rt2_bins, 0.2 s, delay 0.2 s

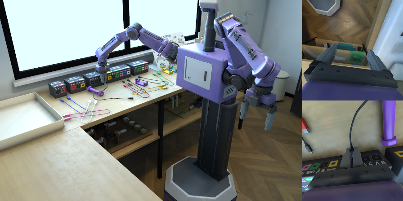R 329 -725 55, 0 -5 -100, 100 3 0, 11. L 329 486 278, 0 0 -100, 0 100 0, 94. Base. Camera 1187 921 801, -56 -70 -45, -78 62 0

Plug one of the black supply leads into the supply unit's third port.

0 128 124 129 128 128 128 255 128 128 128 128 128 128 0 128 128 128
